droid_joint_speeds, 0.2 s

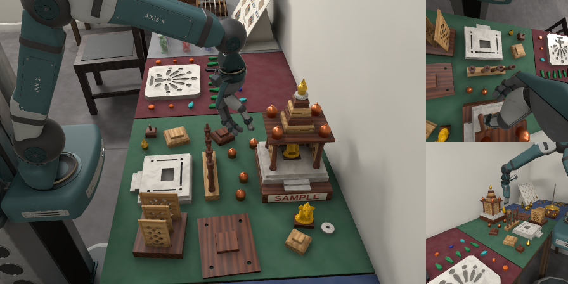R joints -9 16 98 61 -125, 554 42 206, 48 -43 -77, -50 59 -64, 41, tips 15 19 125, 24 75 125, 6 75 125. Torso joints 574. Base. Camera 467 -642 766, 1 75 -66, 100 -4 -4

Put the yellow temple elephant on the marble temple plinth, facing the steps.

[0.04, 0.00, -0.04, 0.04, 0.03, 0.57, 0.000, 0.000, 0.000, 0.000, 0.000, 0.000, 0.000, 0.000, 0.000, 0.000, -0.001, 0.000, 0.01]
